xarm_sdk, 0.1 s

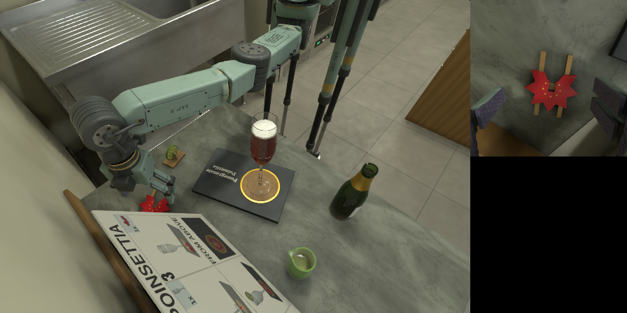R 924 -3 918, -2 -2 -100, -54 84 -1, 105. Base. Camera 1016 352 1434, -47 -38 -80, -59 80 -4
arm.set_servo_cartesian([924.5, -2.6, 918.5, -179.4, -1.4, -147.5])
arm.set_gripper_position(743)
base.move(0.0, 0.0, 0.0)

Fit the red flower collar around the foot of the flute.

arm.set_servo_cartesian([927.7, 2.1, 916.5, -179.9, -0.5, -147.7])
base.move(0.1, 0.2, 0.0)
